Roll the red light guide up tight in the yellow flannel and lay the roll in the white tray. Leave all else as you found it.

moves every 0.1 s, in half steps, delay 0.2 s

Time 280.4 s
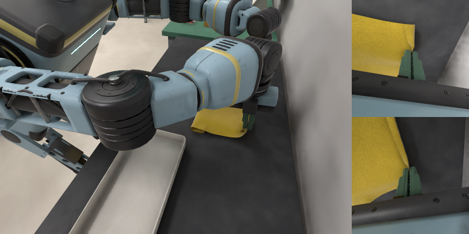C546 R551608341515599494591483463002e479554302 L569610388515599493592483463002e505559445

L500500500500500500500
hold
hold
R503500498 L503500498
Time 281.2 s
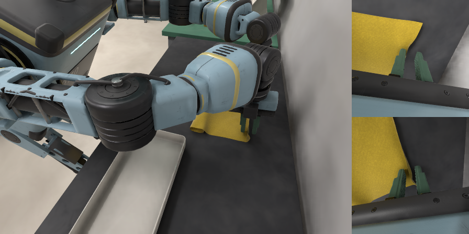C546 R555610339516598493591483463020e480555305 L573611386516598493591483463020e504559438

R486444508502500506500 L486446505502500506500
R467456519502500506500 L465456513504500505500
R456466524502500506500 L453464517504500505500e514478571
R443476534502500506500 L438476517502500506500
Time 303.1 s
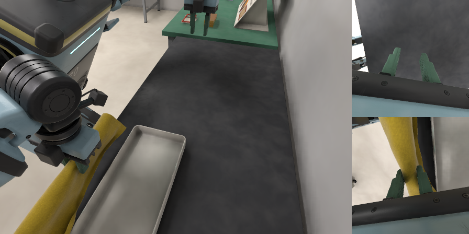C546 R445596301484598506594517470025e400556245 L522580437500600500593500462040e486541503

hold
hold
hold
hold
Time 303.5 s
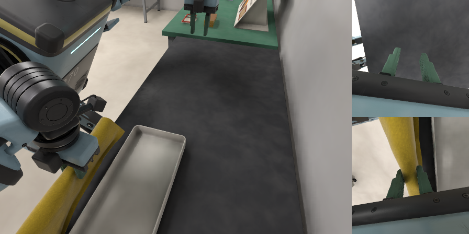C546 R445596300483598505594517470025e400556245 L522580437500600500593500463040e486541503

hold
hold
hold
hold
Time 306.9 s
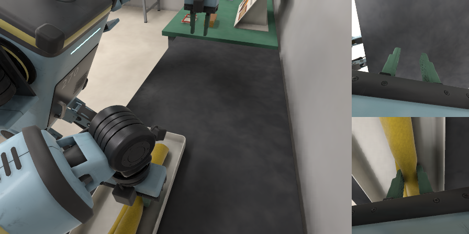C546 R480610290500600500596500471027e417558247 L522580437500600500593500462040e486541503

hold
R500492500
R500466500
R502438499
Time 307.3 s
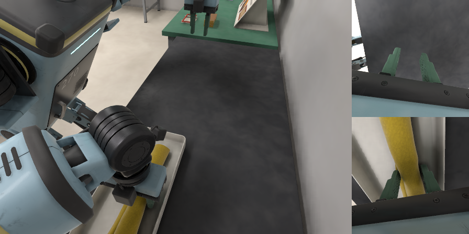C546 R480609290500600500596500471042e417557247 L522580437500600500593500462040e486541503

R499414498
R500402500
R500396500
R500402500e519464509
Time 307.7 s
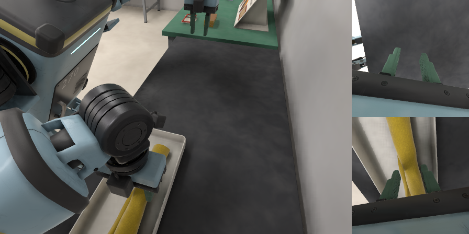C546 R480594290500600500596500471042e418553248 L522580437500600500593500462040e486541503

R500418500e516466508
R500440500
R500470500
hold
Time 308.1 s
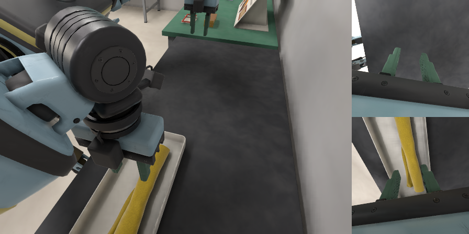C546 R479575290500600500596500471042e421547249 L522580437500600500593500462040e486541503

hold
hold
hold
hold
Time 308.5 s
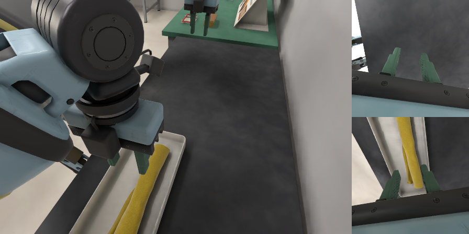C546 R480573290500600500596500471042e422547249 L522580437500600500593500462040e486541503

hold
hold
hold
hold
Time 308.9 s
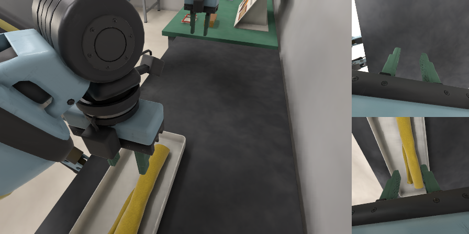C546 R480573290500600500596500471042e422547249 L522580437500600500593500462040e486541503

hold
hold
hold
hold
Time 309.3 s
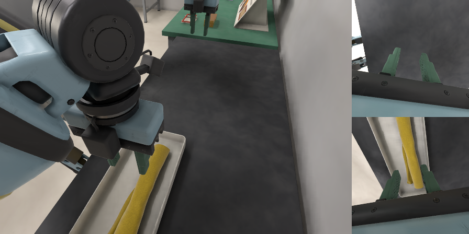C546 R480573290500600500596500471042e422547249 L522580437500600500593500462040e486541503

done
